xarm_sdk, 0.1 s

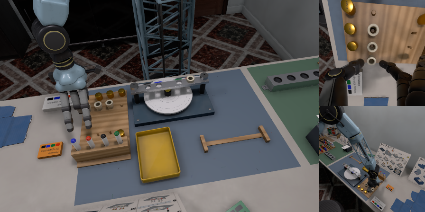R 428 -518 49, 4 0 -100, 98 -19 4, 41, tips 0 -33 176, 30 125 157, 0 31 178, -30 125 157. Base. Camera 1010 -391 620, -62 18 -77, 34 94 -6
arm.set_servo_cartesian([427.8, -518.0, 49.1, 177.7, -0.2, 78.9])
arm.set_gripper_position(229)
arm.move_thumb(0.0, -33.3, 175.7)
arm.move_index(30.3, 124.5, 157.2)
arm.move_middle(0.0, 31.1, 177.8)
arm.move_ring(-30.3, 124.5, 157.1)
base.move(0.0, 0.0, 0.0)

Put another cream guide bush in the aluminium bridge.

arm.set_servo_cartesian([428.4, -517.4, 37.9, 177.7, -0.2, 79.0])
arm.set_gripper_position(232)
arm.move_thumb(0.0, -33.4, 175.6)
arm.move_index(30.3, 124.0, 157.3)
arm.move_middle(0.0, 31.2, 177.8)
arm.move_ring(-30.3, 124.4, 157.2)
base.move(0.1, -0.1, 0.0)
